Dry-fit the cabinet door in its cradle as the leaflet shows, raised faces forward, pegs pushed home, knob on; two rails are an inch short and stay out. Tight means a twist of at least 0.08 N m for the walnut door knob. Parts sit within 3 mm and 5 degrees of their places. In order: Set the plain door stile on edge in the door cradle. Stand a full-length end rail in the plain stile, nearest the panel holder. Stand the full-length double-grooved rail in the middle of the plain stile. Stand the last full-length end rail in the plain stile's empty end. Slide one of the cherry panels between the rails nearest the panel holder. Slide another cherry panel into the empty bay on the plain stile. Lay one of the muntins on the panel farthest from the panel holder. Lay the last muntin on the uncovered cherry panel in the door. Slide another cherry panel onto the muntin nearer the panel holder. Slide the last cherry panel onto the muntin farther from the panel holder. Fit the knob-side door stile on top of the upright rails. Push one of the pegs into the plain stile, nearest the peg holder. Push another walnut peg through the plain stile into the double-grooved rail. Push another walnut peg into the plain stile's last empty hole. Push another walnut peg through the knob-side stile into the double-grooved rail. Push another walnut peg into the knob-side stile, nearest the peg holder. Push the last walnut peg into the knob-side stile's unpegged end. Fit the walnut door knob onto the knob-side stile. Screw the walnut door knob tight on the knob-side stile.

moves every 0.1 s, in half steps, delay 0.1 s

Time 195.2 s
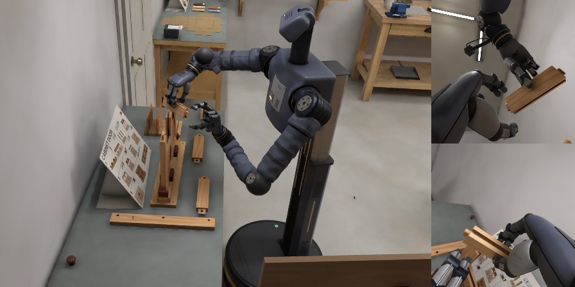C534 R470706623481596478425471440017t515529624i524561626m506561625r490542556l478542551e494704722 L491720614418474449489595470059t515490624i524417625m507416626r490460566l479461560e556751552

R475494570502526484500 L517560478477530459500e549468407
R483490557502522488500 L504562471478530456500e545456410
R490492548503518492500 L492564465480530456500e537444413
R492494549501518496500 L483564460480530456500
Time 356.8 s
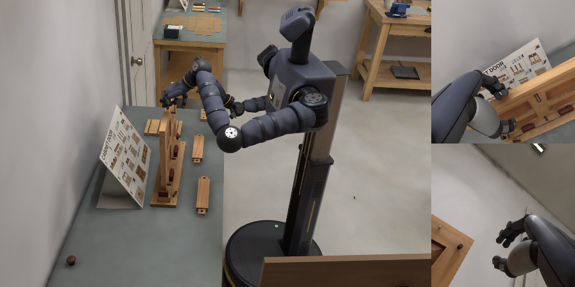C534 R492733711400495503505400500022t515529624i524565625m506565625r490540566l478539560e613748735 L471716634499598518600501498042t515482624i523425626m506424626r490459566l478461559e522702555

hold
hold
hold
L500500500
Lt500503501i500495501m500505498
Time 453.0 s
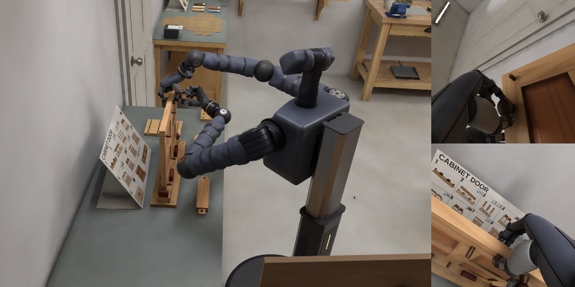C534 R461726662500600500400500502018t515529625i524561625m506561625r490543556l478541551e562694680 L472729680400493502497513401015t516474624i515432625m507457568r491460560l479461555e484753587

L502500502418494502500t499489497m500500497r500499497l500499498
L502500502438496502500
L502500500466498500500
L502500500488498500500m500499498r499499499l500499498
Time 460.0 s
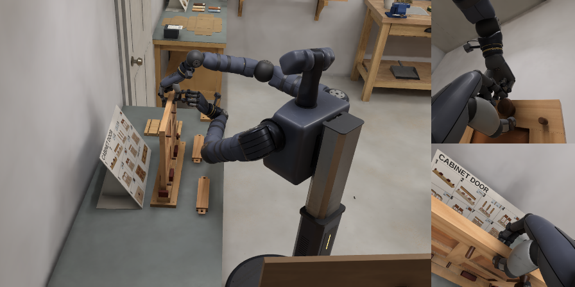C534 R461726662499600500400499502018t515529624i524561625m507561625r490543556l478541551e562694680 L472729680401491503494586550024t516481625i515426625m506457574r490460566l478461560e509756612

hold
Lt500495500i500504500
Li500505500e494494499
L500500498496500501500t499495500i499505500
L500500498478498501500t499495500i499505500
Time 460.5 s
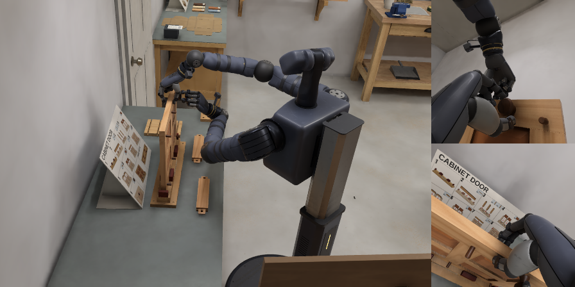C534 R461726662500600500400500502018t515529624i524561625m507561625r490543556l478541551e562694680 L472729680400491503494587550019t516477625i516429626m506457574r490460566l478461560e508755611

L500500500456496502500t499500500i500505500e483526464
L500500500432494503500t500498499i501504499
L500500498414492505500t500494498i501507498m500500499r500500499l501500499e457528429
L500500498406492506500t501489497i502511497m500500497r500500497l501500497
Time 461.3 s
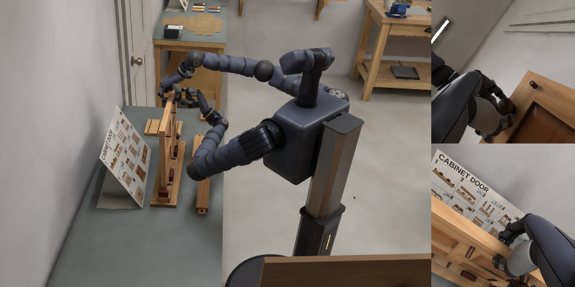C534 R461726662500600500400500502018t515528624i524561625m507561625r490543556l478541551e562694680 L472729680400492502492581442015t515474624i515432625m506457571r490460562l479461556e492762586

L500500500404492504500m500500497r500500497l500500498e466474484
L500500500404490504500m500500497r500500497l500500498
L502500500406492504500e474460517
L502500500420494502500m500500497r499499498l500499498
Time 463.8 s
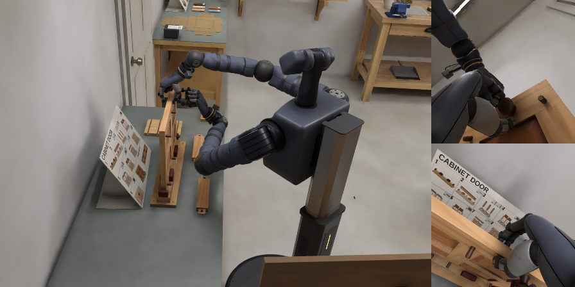C534 R461726662500600500400500502018t515529624i524561625m506561625r490543556l478541551e562694680 L472729680400491503492597523024t515480624i515426625m506457573r490460565l478461557e506761604

L502500500562504496500l500500502e517460554
L500498500534502498500l500500502
hold
hold
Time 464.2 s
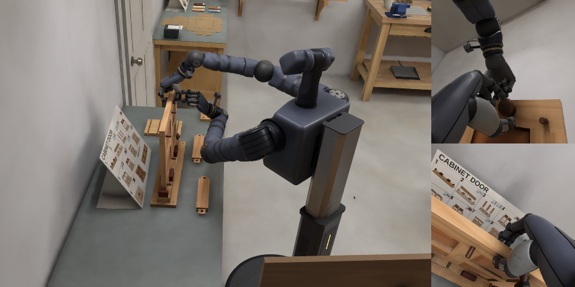C534 R461726662500600500400500502018t515529624i524561625m506561625r490543556l478541551e562694680 L472729680400491503494586550024t515480624i515426625m506457574r490460566l478461559e508756611

L500500500500500500500
hold
hold
Lt500495500i500504500e494494499
L500500500494500499500
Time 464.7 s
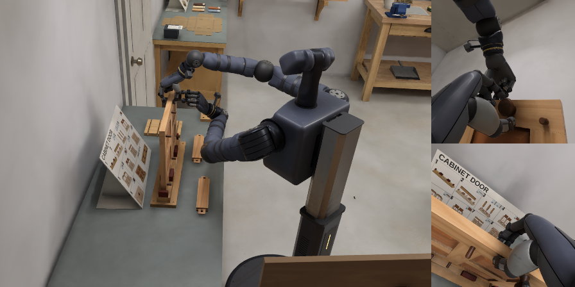C534 R461726662500600500400500502018t515529624i524561625m506561625r490543556l478541551e562694680 L472729680400491503494586550023t515479624i515427625m506457574r490460566l479461559e508755612

L500500500480498501500t500495500i500504500
L500500500462496501500t500495500i500504500e486524468
L498500500438494502500t499500500i500504500e477534446
L500500500420494504500t499499500i500501500
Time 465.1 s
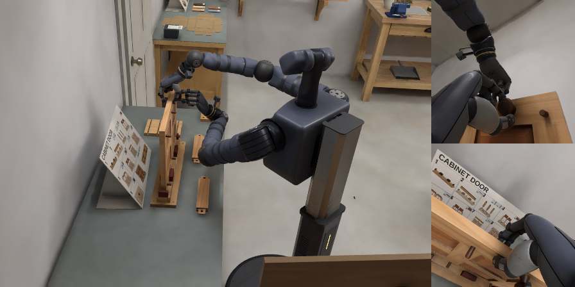C534 R461726662499600500400499502018t515529624i524561625m506561625r490543556l478541551e562694680 L472729680400492503493597523017t515475625i515430625m506457574r490460566l479461559e504759605

L502500498412494505500t500495499i501505499m500500499r500499499l500500499
L500500498410492505500t501489497i502508498m500500497r500500497l500500497
L500500500412492505500t501488497i501511497l501500497
L502500500412492505500m500500497r500500497e459492451
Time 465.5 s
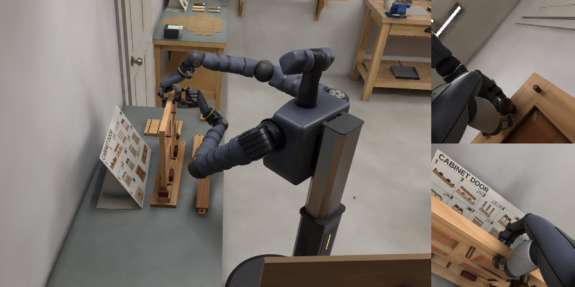C534 R461726662500600500400500502018t515529624i524561625m506561625r490543556l478541551e562694680 L472729680400492502491590457015t515474624i515431625m507457572r490460563l479461557e495762591

L502500500410492503500i501511498m500500497r500500497l501499498
L502500500410492503500m500500497r500500497l501499498e467482476
L502500500412494503500m500500497r500500497l500500498
L500500500414494503500m500500497r500500497l500500498
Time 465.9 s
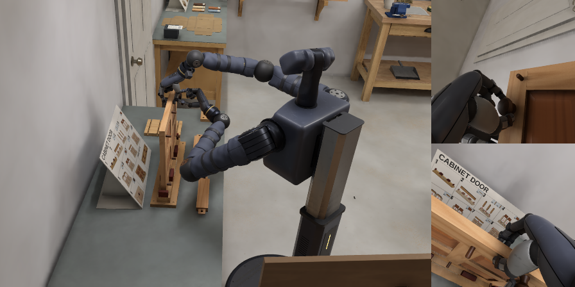C534 R461726662500600500400500502018t515528624i524561625m506561625r490543556l478541551e562694680 L472729680400491503494542410015t515474624i515432625m507457568r491460560l479460555e487758585

L500500500426494503500e480466515
L502500502442494503500t501489497m500500497r500499498l500499498
L502500502468496502500
L502500500490500499500
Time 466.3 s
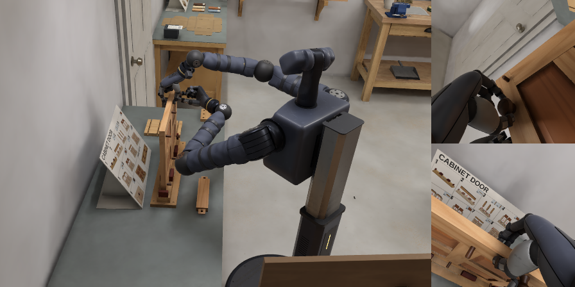C534 R461726662500600500400500502018t515528624i524561625m506561625r490543556l478541551e562694680 L472729680401490503497501400015t516474624i515433625m507457565r491460558l479459552e484752587

Lt500488497m500499498r499499499l500499499
hold
Lt500491498i501507498m500499499
Lt500497499i500502499m500500501r501500500
L502500500506498499500t500501500i500499500m500501501r501501501l500501501
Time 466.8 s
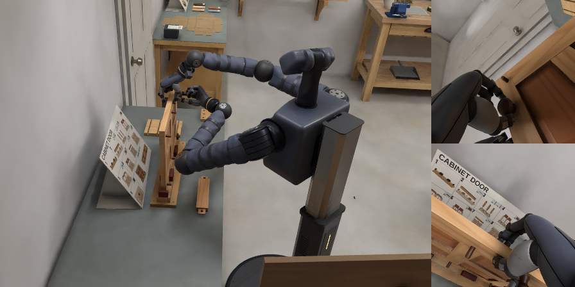C534 R461726662500600500400500502018t515528624i524561625m506561625r490543556l478541551e562694680 L472729680400491503497500400016t516474624i515432625m507455563r490459557l478458551e484752587

L502500500522500499500t500502500i500498500m500501501
L500500500542504499500t500503500i500497500
L500500500568506497500t500504500i500496500
L500500500588508495500e527534493
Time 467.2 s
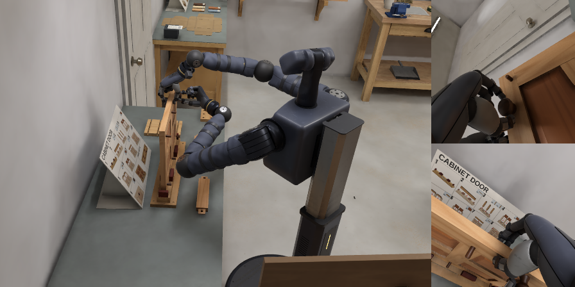C534 R461726662500600500400500502018t515528624i524561625m506561625r490543556l478541551e562694680 L472729680400492503495532405020t516478624i515428625m507456564r491460558l478459552e487757585

L500500500596508496500m500500505r500500502l500500502
Ri499495498 L500498500598508498500m500500506r499499505l500500503e535522522
L502500502598508498500t499501500m500500506l500501503
L502500502598508498500m500500505r500501503
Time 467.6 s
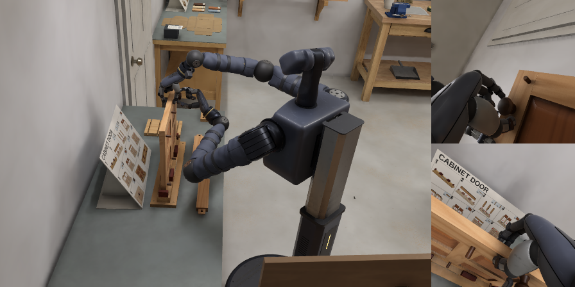C534 R461726662500600500400500502018t515528624i524561625m506561625r490543556l478541551e562694680 L472729680400492503492587452023t516480624i515427625m507457570r490459562l478460555e495763589

L502500500598510496500m500500504r500501503l500500502e546498563
L502498500594510496500r500501503
L502498500580506498500
L500500500562504498500l501501503
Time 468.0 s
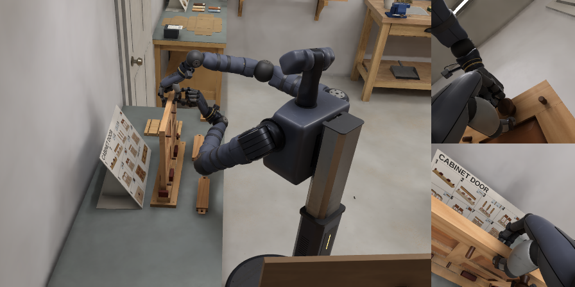C534 R461726662500600500400500502018t515528624i524561625m506561625r490543556l478541551e562694680 L472729680400491504492598519024t515480624i515427625m507457573r490460565l478460557e505761603

L500500500536504497500
L500498500
hold
Lm499500501
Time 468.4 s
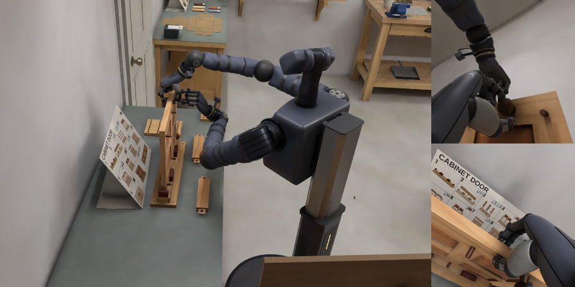C534 R461726662500600500400500502018t515528624i524561625m506561625r490543556l478541551e562694680 L472729680400491505493594534024t515480624i515427625m507457574r490460566l479461560e508760606

Lt500496500i500504500
Lt500495500
L500500500496498501500t500495500i500505500
L500500500478498501500t500496500i500505500
L500500500456496502500t500501500i500505500
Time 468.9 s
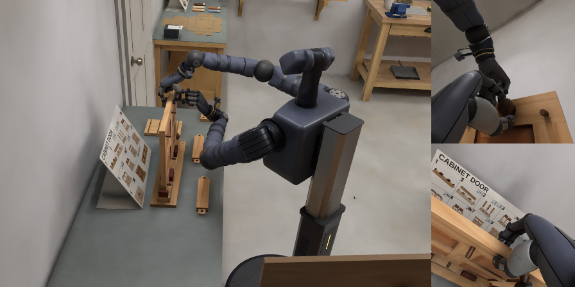C534 R461726662500600500400500502018t515529624i524561625m506561625r490543556l478541551e562694680 L472729680400492504493595531018t515476624i515430625m506457574r490460566l479461560e506761605

L500500498432494505500t500499500i500501500
L500500500414492505500t500495499i501505499m500500499l500500499e447510434
L500502500406492506500t500490498i501509498m500500497r500500497l500500497
L500500500404492506500t501488497i502511497l501500497
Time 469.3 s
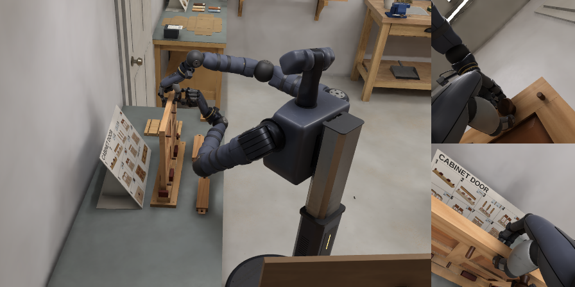C534 R461726662500600500400500502018t515528624i524561625m506561625r490543556l478541551e562694680 L472729680400492503491597476016t515475624i515431626m506457574r490460566l479461559e497763592

L502500500404492506500i501511497m500500497r500500497e457492449
L502500500404492506500t500489497i501512497m500500497r500500497l501499498
L502500500402492504500m501500497l500500498e465476480
L500498500402492504500t500489498m500500497r500500497l500500498
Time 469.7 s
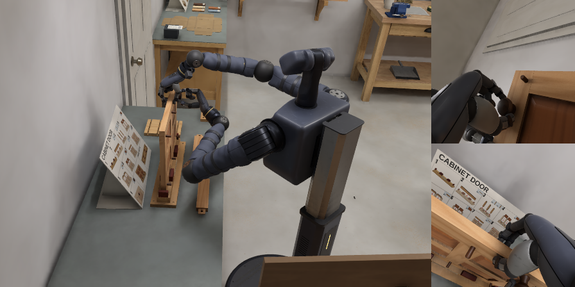C534 R461726662500600500400500502018t515528624i524561625m506561625r490543556l478541551e562694680 L472730680400491503492555417014t516474624i515432625m506457570r490460562l479460556e489760584

L500498500404492506500m500500497r500500497l500500498
L502500500406492506500e475452529
L502500500420494504500m500500497r500499498l500499498
L502498500438496502500
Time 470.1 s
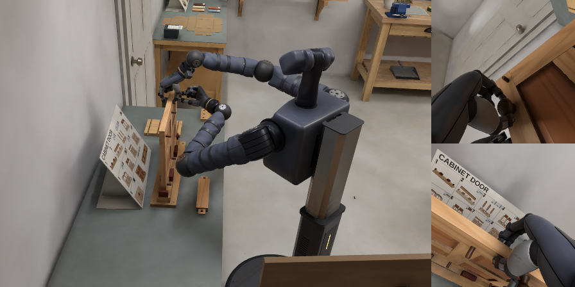C534 R461726662500600500400500502018t515528624i524561625m506561625r490543556l478541551e562694680 L472729680401490504497487401015t516474625i515433625m506457566r490461559l479460553e483750589

L502498500464496501500
L502498500488498500500t499488497m500499498r499499499l500499499
hold
hold
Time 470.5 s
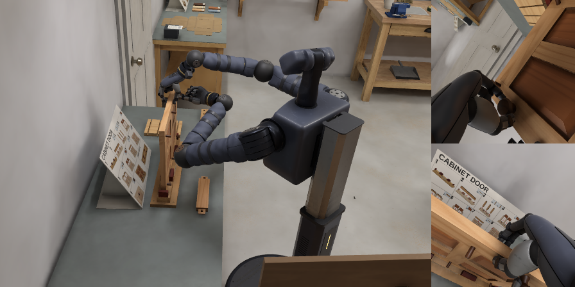C534 R461726662500600500400500502018t515528624i524561625m506561625r490543556l478541551e562694680 L472729680401491505499465406015t516474625i515433625m506456563r490459557l478459552e483748592

L502500500502500500500t499494499i501505499
L502500500506500499500t501500500i500501500m500501501r501500500l500501500
L502500500524502499500t500502500i500498500
L502500500546504498500t500503500i500497500
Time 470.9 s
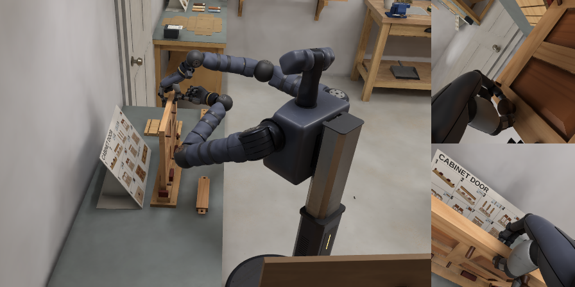C534 R461726662500600500400500502018t515528624i524561625m506561625r490543556l478541551e562694680 L472729680401491505498470405017t516476625i515432625m506456563r490459557l478459552e483749590

L500500500572506495500t500503500i500496500
L500500500594508494500t500504500i500496500m500500503r500501502l501500502e520548465
L500500498602508495500t499503500m500500506
L500500500604510495500m500500506r499501506l501501505e533540490
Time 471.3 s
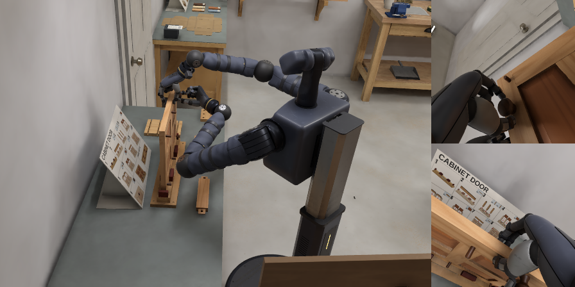C534 R461726662500600500400500502018t515528624i524561625m506561625r490543556l478541551e562694680 L472729680400492504494528404023t516480625i515428625m506457565r491460558l478459553e488759584

L502500502604510497500t499500500m500500506r499500504l500501503
L502500502604510497500m500500505r500501503e540520531
L502502500606510495500m500500502r500500502l500500502
L500500500606510495500m500499502r500500502
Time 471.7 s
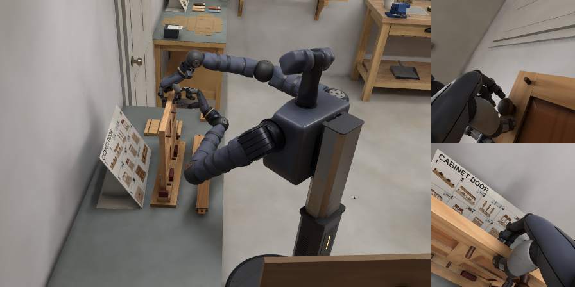C534 R461726662500600500400500502018t515528624i524561625m506561625r490543556l478541551e562694680 L472729680400492505490588453024t515480625i515426625m506457573r490461563l478460556e497764590

L500500502604508495500
L502498502600508495500r500500502l500500502
L502498500586506495500e540466574
L502498500568504495500r500499501e518456560
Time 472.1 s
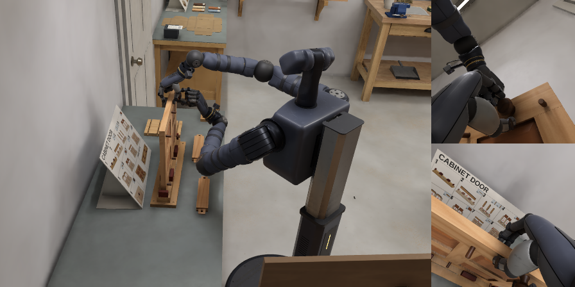C534 R461726662500600500400500502018t515528624i524561625m506561625r490543556l478541551e562694680 L472730680401490506493596528024t515480625i515426625m506456574r490461565l478460559e507760606

L500498498538502497500
hold
hold
hold
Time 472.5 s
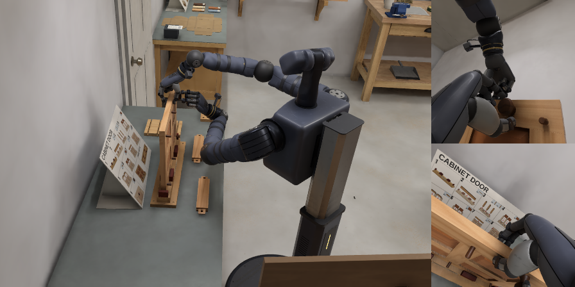C534 R461726662500600500400500502018t515528624i524561625m506561625r490543556l478541551e562694680 L472729680401490505494586550024t515480625i515426625m506456574r490460566l478460559e508757610

L502500502t500495500i500504500e494492503
L502500502496500501500t500494500i500505500
L500500502478498501500t500494500i500505500e492510483
L500500500458496501500t500494500i500505500e489530463
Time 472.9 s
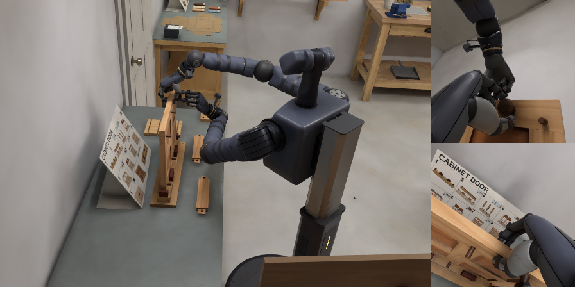C534 R461726662500600500400500502018t515528624i524561625m506561625r490543556l478541551e562694680 L472729681401490505494588547018t515476625i515430625m506456574r490460566l478460559e507757609

L498500498434494504500t499494500i500501500
L498500498412492507500t500496499i501503499
L500500498404490506500t500492497i501508498m500500498r500500499l501500499
L502498500404490506500t500489496i501512497m500500497r500500497l501500497
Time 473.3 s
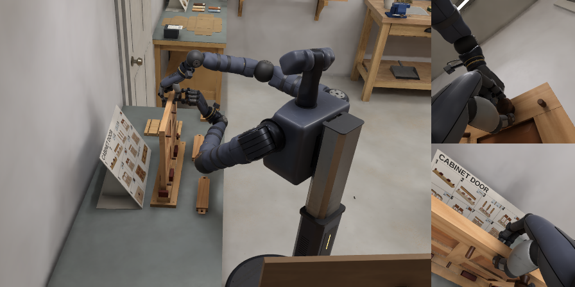C534 R461726662500600500400500502018t515528624i524561625m506561625r490543556l478541551e562694680 L471729680401491505491599493015t516474625i515430625m506456574r490460566l478460559e498762595

L502500500404492506500m500500497
L504500499402492506500t500489497m500500497r500500497e457490449
L502500500402492506500i502510498m500500497r500500497l500500498
L502498500404492506500m500500497l500500498e465474482
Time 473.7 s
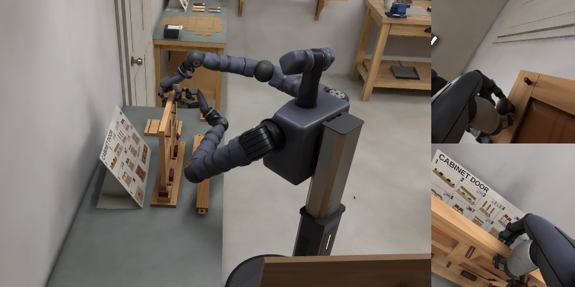C534 R461726662500600500400500502018t515528624i524561625m506561625r490543556l478541551e562694680 L471730680400491504491569428014t516473624i515432625m507456570r490460562l479460557e490761584

L504498501404492506500m500500497r500500497l500500498
L504498501406492506500t498489498m500500497r500500497l500499498
L504498501420494504500e479458525
L504498501438496502500t498488497m500500497r500499498l500499498
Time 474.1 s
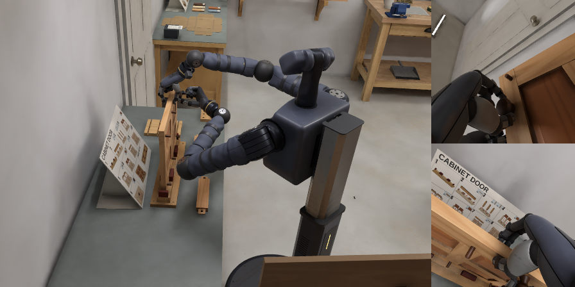C534 R461726662500600500400500502018t515528624i524561625m506561624r490543556l478541551e562694680 L471729680401489504495505400014t517473624i516433625m507456566r490460559l479460554e484753586

L504498501464498501500
hold
Lt499489497m500499498r499499499l500499498
hold
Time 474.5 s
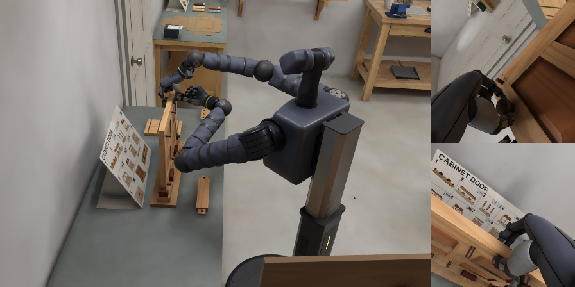C534 R461726662500600500400500502018t515528624i524561625m506561624r490543556l478541551e562694680 L471729680401489505497483402014t516473624i516433625m507456563r490459557l478459552e483751588

Rm500496499 L500500500500500500500
Lt499488497r500499499
hold
hold
L500500500500500500500
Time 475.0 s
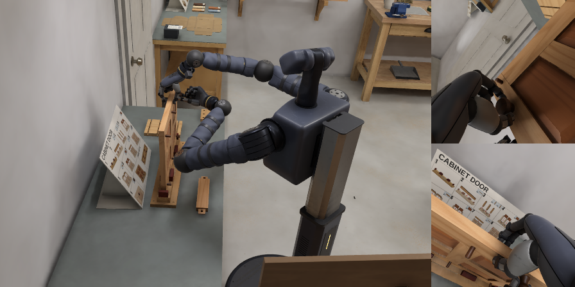C534 R461726662500600500400500502018t515528624i524561625m506561625r490543556l478541551e562694680 L471730680401489505497482402013t516472624i516433625m507455562r490458556l478458551e483750588

hold
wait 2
Lt500491498r500499500
L506498503502500498500t500495499i500504499
L509498505506500497500t500501500i500499500r500501500
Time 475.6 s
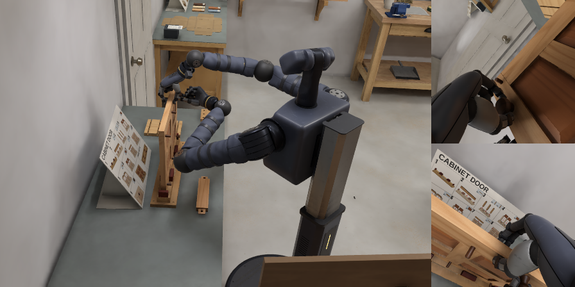C534 R461726662500600500400500502018t515528624i524561625m506561625r490543556l478541551e562694680 L471729680401490505497483402013t516472624i516433625m507455562r490457556l478458550e483750588

L507498505522502497500t500501500i500498500r500501500
L506498503542504497500t500502500i500497500
L504500499568506495500t499502499i500496500
L500502500588508495500t499504499i500495500m500501503r500501502l500501502e525542475
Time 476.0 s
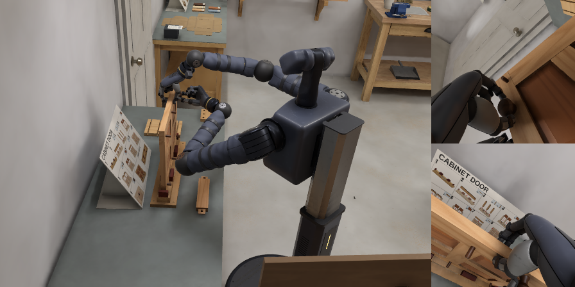C534 R461726662500600500400500502018t515528624i524561625m506561625r490543556l478541551e562694680 L472729680401491504494514401019t516477625i516430625m507455562r490458556l478458550e486756585

L500502500596510496500i500497500m500502507r500501504l500501503
L502500500596510496500m500501509l501502506e532532502
L502502500596510496500m500501507r500501506l501501503
L500502500596510496500i500499500m500500505
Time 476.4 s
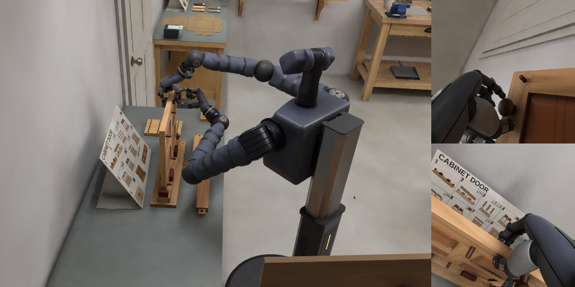C534 R461726662500600500400500502018t515528624i524561625m506561625r490543556l478541551e562694680 L472729680401491505490577436023t515480624i516427625m507457571r490459561l479460555e493763586

L500500500596510496500r500500504l500500502e539504554
L500498502598510496500r500500502
L502498502598510496500r500500502
L502500500594510494500l500500502
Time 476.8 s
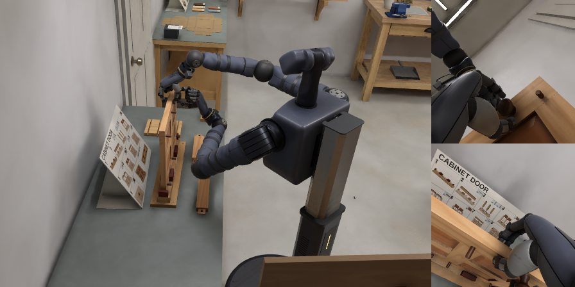C534 R461726662500600500400500502018t515528624i524561625m506561625r490543556l478541551e562694680 L472729680401489506490599506024t515480624i516426625m507457574r490460565l478460557e503763599

L502500500580508494500e539470568
L500500500562506496500e517460556
L500498500534502498500
Ll501501501
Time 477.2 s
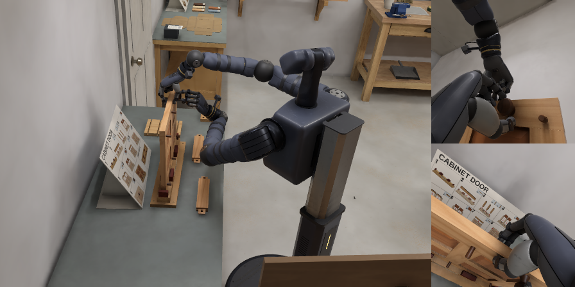C534 R461726662499600500400500502018t515528624i524561625m506561625r490543556l478541551e562694680 L472729680401488506493586550024t515480624i516426625m507457574r490460566l478460559e508757610

L500500498502500498500
hold
Ri499496499m500495497
Lt500497500i500503500
L500498500498500500500t500496500e492494501
